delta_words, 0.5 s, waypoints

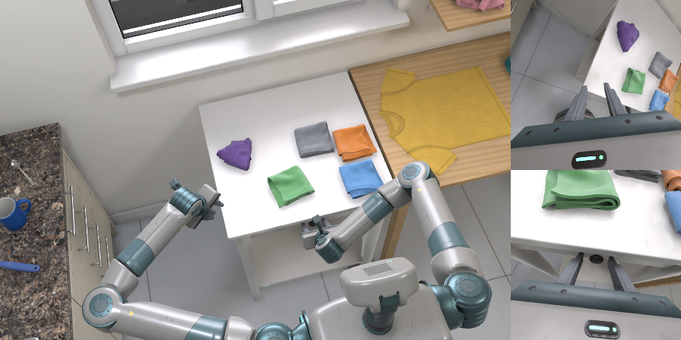R 57 1826 887, -15 71 69, 98 0 22, 60. L -256 1576 826, 16 91 39, 64 -40 66, 40. Base. Camera 2536, -7 85 52, 100 8 0

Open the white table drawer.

R down 5 away 5 tipaway 0 L right 0 B500500500
